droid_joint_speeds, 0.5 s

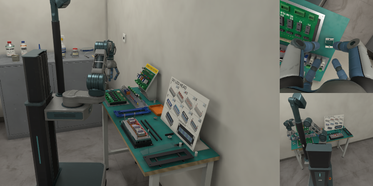R joints 8 -92 38 67 1 75 0, 277 449 126, 0 -1 -100, 12 99 -1, 55, tips 0 -37 157, 37 0 157, 0 37 158, -37 0 157. Torso joints 535. Base. Camera 447 -1642 792, 4 93 -36, 100 -3 3

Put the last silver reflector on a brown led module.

[-0.08, 0.07, 0.06, -0.06, 0.00, 0.00, 0.02, 0.66, 0.000, 0.000, 0.000, 0.000, 0.000, 0.000, 0.000, 0.000, 0.000, 0.000, 0.000, 0.000, 0.000, 0.000, 0.000, 0.000]
